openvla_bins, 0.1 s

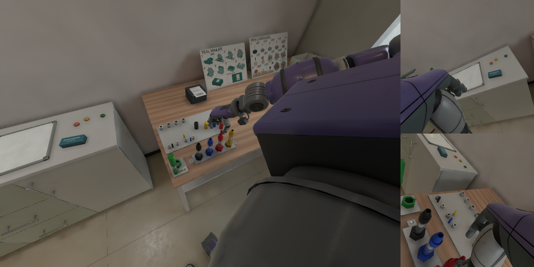R 76 -20 590, 0 64 77, -84 -41 34, 28, tips 15 18 124, 15 77 126, 6 43 74, -10 40 66. L -468 72 113, 0 64 77, 71 54 -45, 96, tips 15 12 123, 21 -106 124, 4 -106 125, -13 -107 122. Base. Head -45 50. Camera 578, 0 -64 -77

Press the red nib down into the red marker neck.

131 128 123 128 128 128 69 128 128 128 128 128 128 128 128 128 128 128 128 128 128 128 128 128 128 255 128 128 128 128 128 128 128 128 128 128 128 128 128 128 128 128 128
